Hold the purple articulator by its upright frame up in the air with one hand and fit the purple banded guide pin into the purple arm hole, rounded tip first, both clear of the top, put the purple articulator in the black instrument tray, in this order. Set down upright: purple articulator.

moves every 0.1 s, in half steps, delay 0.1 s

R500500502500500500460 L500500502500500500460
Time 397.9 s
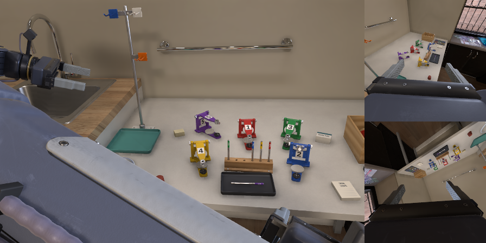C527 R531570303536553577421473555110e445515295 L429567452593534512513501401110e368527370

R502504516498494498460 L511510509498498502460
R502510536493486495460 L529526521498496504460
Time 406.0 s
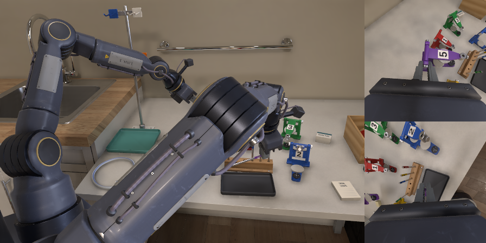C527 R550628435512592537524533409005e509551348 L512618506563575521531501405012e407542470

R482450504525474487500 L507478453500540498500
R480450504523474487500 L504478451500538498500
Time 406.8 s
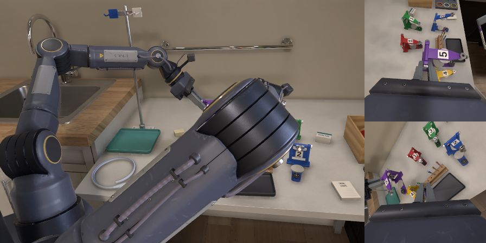C527 R540607438508570571563551441005e511545326 L512610486565574482473501404012e398556480

R466458502523474487500 L490484451500538500500
R464458502525474487500 L488482451500538500500e512538517
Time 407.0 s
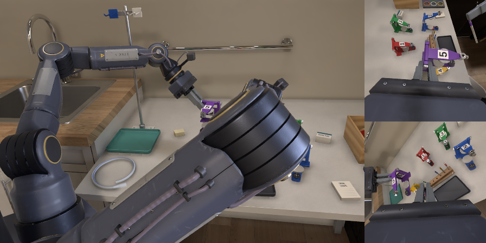C527 R536603439505564577570552452005e512546321 L511609481561574473459500409012e398559482

R462458502525474489500 L485482453500538500500e512540517
R460458503525472489500 L483486458500534500500
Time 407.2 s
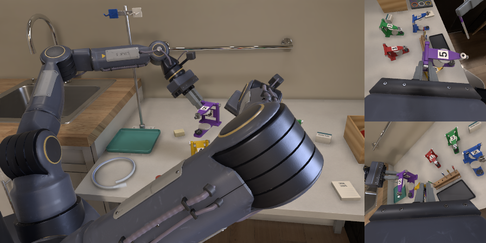C527 R532598439500557582577553464005e514548317 L510607476557574464446500416012e399562484

R462458500525474487500 L486488463500530500500
R462458498525474487500 L488490469498524500500
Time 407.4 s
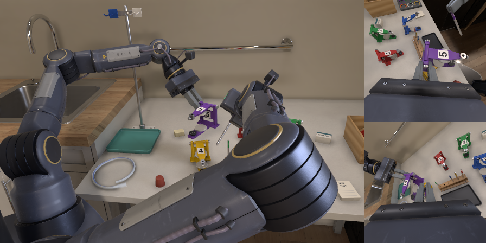C527 R528594440493549587582552477005e517553313 L508606472552575458436501423012e400565485

R462458500525474487500e532568480 L489490473498520500500
R462458500525474487500e531570486 L491492479500516500500
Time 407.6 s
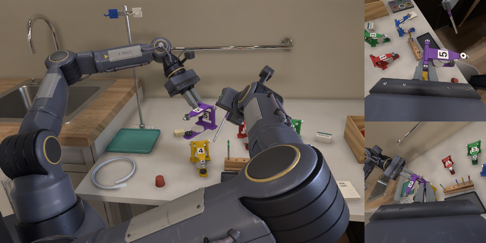C527 R524590440488542590586549489005e519557310 L507605469548574453430500428012e401566485

R462458498525474487500e525566493 L494494485500512500500
R460458499525472487500e522564499
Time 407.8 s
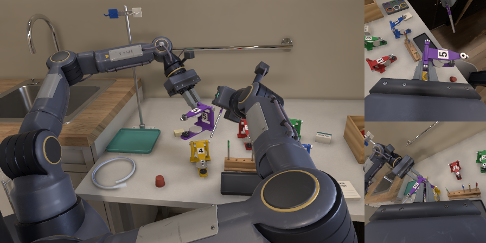C527 R521585440481535592589545502005e522565308 L507604467545575451426500433012e402567485

R460458501525474487500e521566508 L498496496
R460458501525474487500e518562514
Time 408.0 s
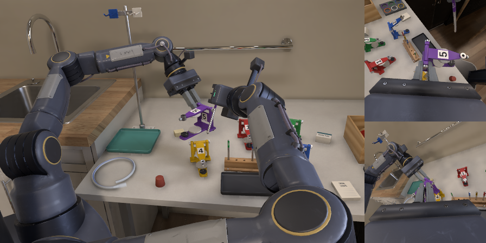C527 R516581440473528592591540515005e525571308 L506604467544575450425500434012e403567485

R458460501525474487500
R456464501525474487500
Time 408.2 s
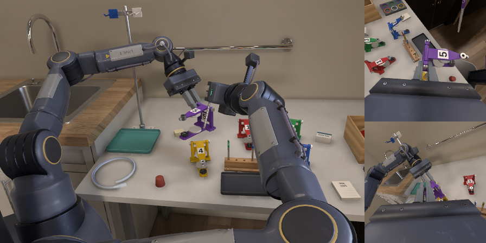C527 R512577440466521592591533526005e526577309 L506604467544575450425500434012e402567485

R454464503525474487500
R454466505525474487500
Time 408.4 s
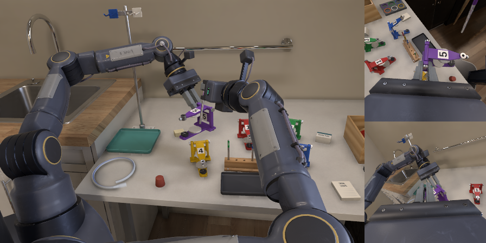C527 R507573441458515589589526538005e528583312 L506604467544575450425500434012e402567485

R455470507525474487500
R453480512523474487500
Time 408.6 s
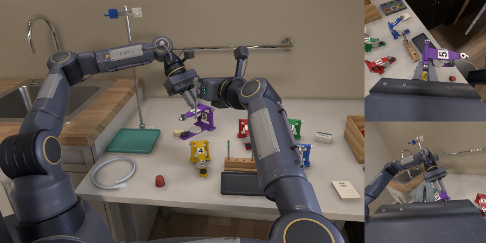C527 R503570442450509586586517548005e529588316 L506604467544575450425500434012e402567485

R457488515521476488500
R464498516519480490500
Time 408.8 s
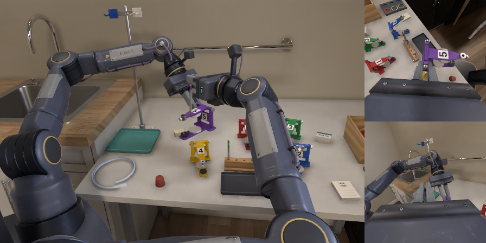C527 R498568443442505581581509557005e529593321 L506604467544575450425500434012e402567485

R473504513515484492500
R481506510511490495500
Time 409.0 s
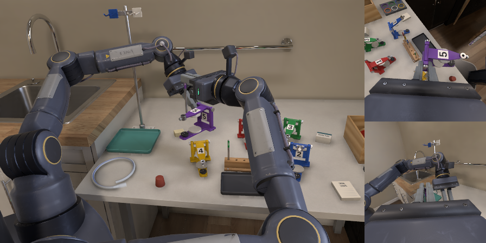C527 R495568445437502577577502563005e528597327 L506604467544575450425500434012e402567485

R485506510506494497500
R491506505
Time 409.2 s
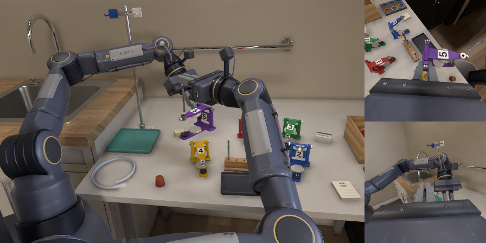C527 R493569447434500575575499566005e528599330 L506604467544575450425500434012e402567485

R496504500
hold
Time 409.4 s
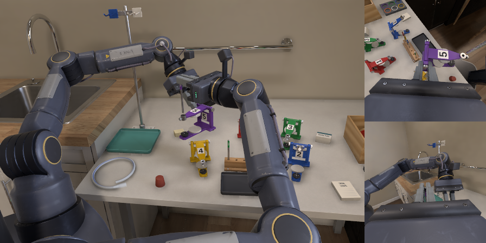C527 R492569447434500575575499566005e527600332 L506604467544575450425500434012e402567485

R500502496
hold
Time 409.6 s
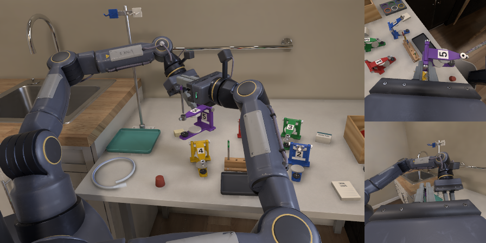C527 R492570447434500575575499566005e527600331 L506604467544575450425500434012e402567485

R498500498502500500500
hold
